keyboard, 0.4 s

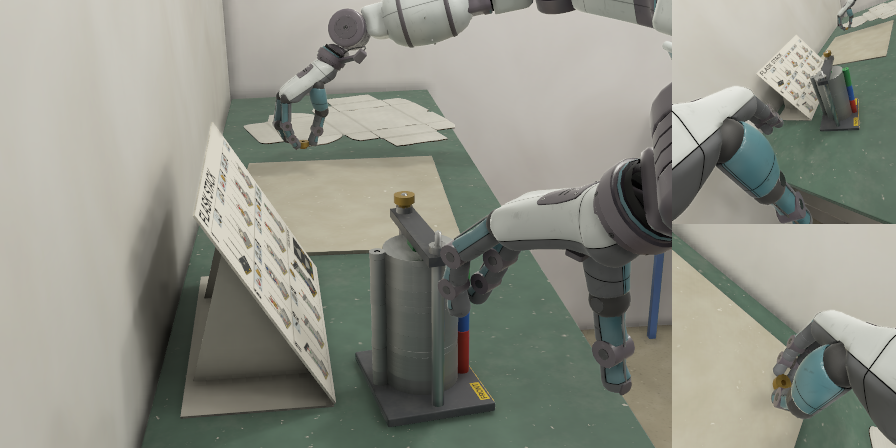R -92 534 1907, 0 100 1, -98 0 -20, 17, tips 22 39 153, 34 76 155, 9 76 155. L 154 358 669, -4 97 23, 69 19 -70, 119, tips 22 14 152, 30 -130 154, 6 -130 154. Base. Camera 620, -1 36 93, 100 4 0

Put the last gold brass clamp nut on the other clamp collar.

R> d15 r40 s74 q4 x15 thumb 0 2 -1 index 0 -2 -1 middle 0 -2 -1
